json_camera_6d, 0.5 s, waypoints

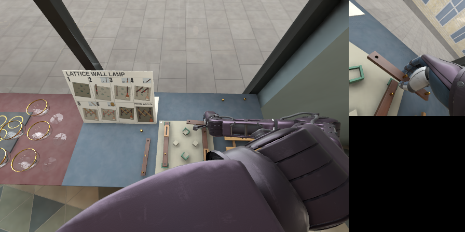R 162 35 731, 1 46 89, 12 -88 45, 19, tips 13 24 104, 20 55 106, 6 56 105, -8 34 51, -18 34 46. Base. Head -22 63. Camera 748, 0 -45 -89
{"arm": {"position": [0.162, 0.035, 0.731], "rotation": [-0.993, -0.102, 0.060, 0.119, -0.884, 0.452], "gripper": 0.019, "thumb": [0.013, 0.024, 0.104], "index": [0.020, 0.055, 0.106], "middle": [0.006, 0.056, 0.105], "ring": [-0.008, 0.034, 0.051], "little": [-0.018, 0.034, 0.046]}, "base": [0.000, 0.000, 0.000], "head": [-0.390, 1.098]}

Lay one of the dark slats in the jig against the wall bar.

{"arm": {"position": [0.076, 0.078, 0.707], "rotation": [-0.893, 0.402, -0.201, -0.449, -0.796, 0.405], "gripper": 0.004, "thumb": [0.013, 0.027, 0.104], "index": [0.020, 0.053, 0.105], "middle": [0.006, 0.054, 0.104], "ring": [-0.008, 0.034, 0.051], "little": [-0.018, 0.034, 0.046]}, "base": [0.000, 0.000, 0.000], "head": [-0.389, 1.098]}
